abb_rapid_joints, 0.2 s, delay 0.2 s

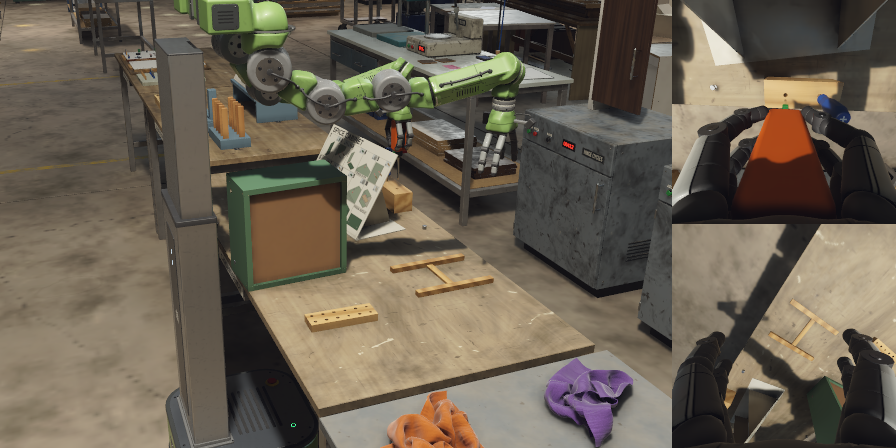R joints 14 57 30 18 131 134 -101, 679 -350 344, -1 0 -100, -80 -60 0, 126, tips 19 -74 147, 18 74 146, -18 74 147, -18 -73 147. L joints 4 34 34 37 132 131 40, 651 236 232, 0 0 -100, -3 100 0, 34, tips 19 26 146, 18 -24 146, -18 -25 146, -18 26 146. Torso joints 830. Base. Camera -411 -2052 988, 32 87 -39, 94 -34 0
T_ROB_R: MoveAbsJ [14.4,57.2,29.7,18.5,130.5,134.0,-101.2], vmax, fine, tool0;
T_ROB_R: g_MoveTo 126.1;
T_ROB_R: Set_thumb [18.6,-74.0,146.5];
T_ROB_R: Set_index [18.4,74.0,146.3];
T_ROB_R: Set_middle [-18.4,73.8,146.6];
T_ROB_R: Set_ring [-18.4,-73.4,146.6];
T_ROB_L: MoveAbsJ [4.0,33.6,33.7,37.2,132.4,131.1,40.1], vmax, fine, tool0;
T_ROB_L: g_MoveTo 34.3;
T_ROB_L: Set_thumb [19.3,25.9,145.8];
T_ROB_L: Set_index [18.4,-24.4,146.1];
T_ROB_L: Set_middle [-18.4,-24.9,145.9];
T_ROB_L: Set_ring [-18.4,26.2,146.0];
Set_torso [830.0];
Set_base [0.0,0.0,0.0];

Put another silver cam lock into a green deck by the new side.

T_ROB_R: MoveAbsJ [14.5,57.0,30.1,18.5,130.4,134.1,-101.4], vmax, fine, tool0;
T_ROB_R: Set_thumb [18.6,-73.6,146.5];
T_ROB_R: Set_index [18.4,74.2,146.2];
T_ROB_R: Set_middle [-18.4,73.5,146.8];
T_ROB_R: Set_ring [-18.4,-73.2,146.8];
T_ROB_L: MoveAbsJ [3.5,31.9,37.7,39.2,130.9,133.0,37.4], vmax, fine, tool0;
T_ROB_L: g_MoveTo 19.4;
T_ROB_L: Set_thumb [18.7,-5.6,131.9];
T_ROB_L: Set_index [18.4,18.5,123.1];
T_ROB_L: Set_middle [-18.4,18.0,123.0];
T_ROB_L: Set_ring [-18.4,-17.6,123.1];
